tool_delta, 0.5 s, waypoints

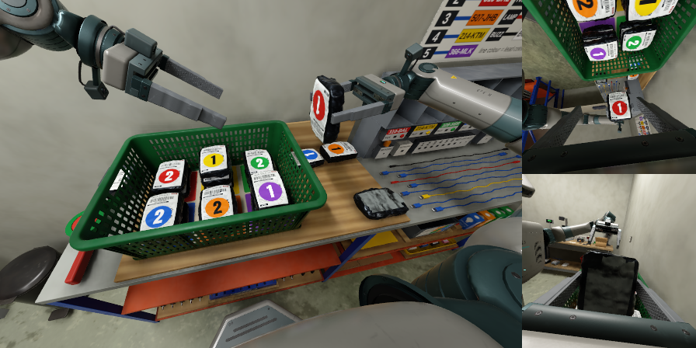R 167 205 447, -97 16 -19, -20 -1 98, 121. L -91 160 356, 82 55 16, -19 0 98, 128. Base. Head -18 46. Camera 594, 0 72 69, 100 0 0

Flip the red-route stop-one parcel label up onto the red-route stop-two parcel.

R585490552500548501490 L412525579500473500500 B500500500 E501500
